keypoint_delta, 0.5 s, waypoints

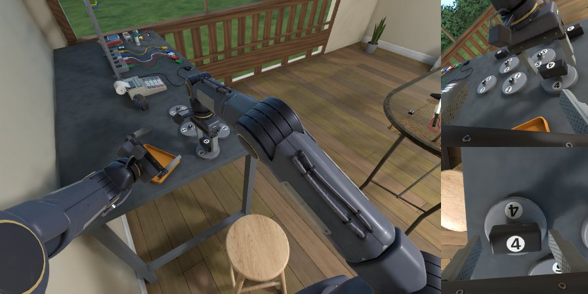R -70 539 548, 0 100 0, -62 0 78, 80. L -188 440 441, 39 27 88, 64 61 -47, 110. Camera 594, -3 72 69, 100 4 0

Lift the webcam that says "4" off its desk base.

R500508501481500523518500475 L500500500500500500500500500
